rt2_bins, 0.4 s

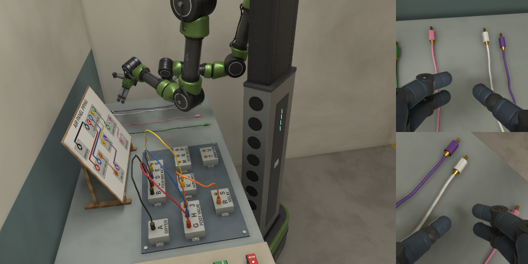R 421 -56 70, -33 -38 -87, -94 10 31, 23, tips 0 -20 145, 12 20 147, -12 19 147. L 610 197 140, 41 25 -88, 55 -83 2, 23, tips 0 21 146, 12 -19 147, -12 -20 147. Base. Camera -582 1085 822, 52 -66 -54, -80 -59 -6

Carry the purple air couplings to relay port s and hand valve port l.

0 117 82 127 86 144 108 209 128 128 128 128 128 128 128 128 128 192 121 100 180 112 102 208 128 128 128 128 128 128 128 128 128 128 128 128
